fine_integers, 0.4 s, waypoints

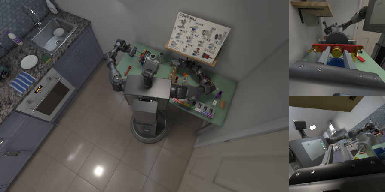R 442 -191 247, -25 89 39, 86 39 -34, 24. L 546 164 169, -32 -95 0, -93 31 -21, 41. Base. Camera -454 -101 1489, 37 10 -92, 16 -99 -5
44167,-19090,24657,-9002,-8092,-8069,2355,54592,16371,16926,8350,-14712,11251,4142,0,0,0

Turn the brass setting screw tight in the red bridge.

44164,-19093,24655,-8987,-8087,-8066,2355,54624,16441,16931,8427,-14611,11183,142,1,0,-2
